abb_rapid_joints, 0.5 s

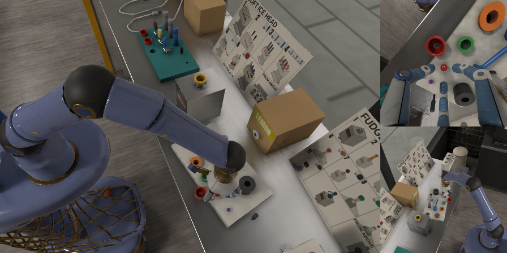R joints 29 44 0 86 0 50 -50, 526 -257 66, 0 0 -100, 93 36 0, 40, tips 0 -28 147, 24 14 147, -25 14 146. Torso joints 585. Camera 343 -461 847, 19 50 -84, 94 -34 1
MoveAbsJ [29.1,43.6,0.2,85.9,0.0,50.4,-49.9], vmax, fine, tool0;
g_MoveTo 40.5;
Set_thumb [0.0,-27.8,146.7];
Set_index [24.4,14.1,146.8];
Set_middle [-24.9,14.4,146.3];
Set_torso [585.3];

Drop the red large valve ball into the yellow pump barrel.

MoveAbsJ [29.0,44.7,0.2,86.3,0.0,48.8,-49.8], vmax, fine, tool0;
g_MoveTo 17.4;
Set_thumb [0.0,-15.5,142.1];
Set_index [8.4,4.7,139.9];
Set_middle [-9.5,5.5,140.5];
